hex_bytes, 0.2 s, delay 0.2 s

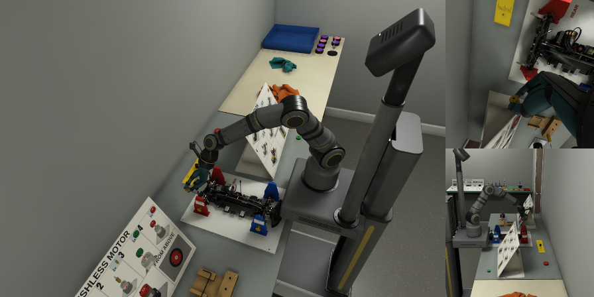R -189 888 729, -74 35 -57, 31 94 17, 7, tips 14 25 104, 13 51 105, 6 38 52. Base. Camera 1066, -4 68 73, 100 6 0

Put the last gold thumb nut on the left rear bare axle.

9608AB6066BF8F4A42FFF800800800800800800800800800800800800
